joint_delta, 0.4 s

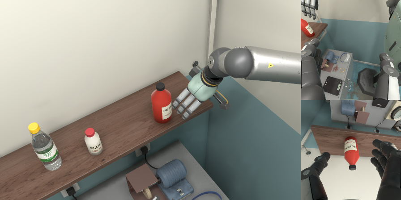R joints 145 20 -116 87 -70 33 55, 605 -84 1501, 39 13 -91, -26 97 3, 94, tips 0 -57 145, 23 55 147, 0 55 147, -23 54 147. L joints 81 119 -39 143 -16 60 -161, 284 201 1533, 25 -86 -44, -97 -21 -14, 126, tips 0 76 145, 23 -74 147, 0 -74 147, -23 -74 147. Torso joints 944. Camera 46 344 2282, 60 -30 -74, -52 -85 -8

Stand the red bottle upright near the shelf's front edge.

R506502502502493506498501t500500500i500500500m500500500r500500500
